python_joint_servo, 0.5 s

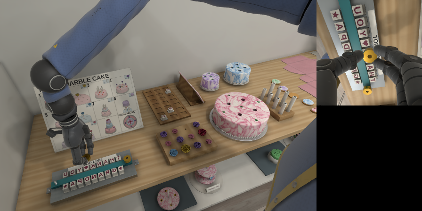R joints 98 9 -121 92 -61 7 -138, 753 66 946, -1 0 -100, 65 -76 0, 19, tips 0 -23 176, 15 17 177, -15 19 178. Torso joints 850. Camera 244 271 1563, 46 -62 -64, -82 -57 -3
arm.servo_j([1.705, 0.152, -2.105, 1.598, -1.059, 0.119, -2.404])
arm.gripper.move(0.019)
arm.move_thumb(0.000, -0.023, 0.176)
arm.move_index(0.015, 0.017, 0.177)
arm.move_middle(-0.015, 0.019, 0.178)
torso.move(0.850)

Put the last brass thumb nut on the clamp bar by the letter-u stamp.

arm.servo_j([1.679, -0.054, -2.120, 1.342, -1.050, 0.219, -2.595])
arm.gripper.move(0.004)
arm.move_thumb(0.000, -0.010, 0.172)
arm.move_index(0.015, 0.008, 0.174)
arm.move_middle(-0.015, 0.008, 0.174)
